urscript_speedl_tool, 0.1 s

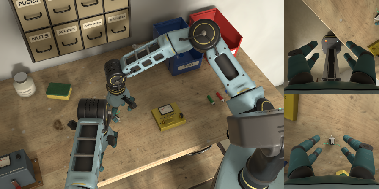R -82 975 679, 1 100 0, -69 1 -72, 55, tips 19 -36 131, 19 35 131, -19 35 131, -19 -35 131. L -116 848 435, 0 100 0, 39 0 92, 69, tips 19 43 131, 19 -42 131, -19 -42 131, -19 42 131. Camera 1060, 0 79 62, 100 -1 0

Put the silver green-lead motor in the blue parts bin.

speedl(in_tool([0.000, 0.000, 0.000, 0.00, 0.00, 0.00]), a=5) # right
rq_move(106) # right
set_thumb([0.000, 0.000, 0.000]) # right
set_index([0.000, 0.000, 0.000]) # right
set_middle([0.000, 0.000, 0.000]) # right
set_ring([0.000, 0.000, 0.000]) # right
speedl(in_tool([0.000, 0.000, 0.000, 0.00, 0.00, 0.00]), a=5) # left
rq_move(96) # left
set_thumb([0.000, 0.000, 0.000]) # left
set_index([0.000, 0.000, 0.000]) # left
set_middle([0.000, 0.000, 0.000]) # left
set_ring([0.000, 0.000, 0.000]) # left
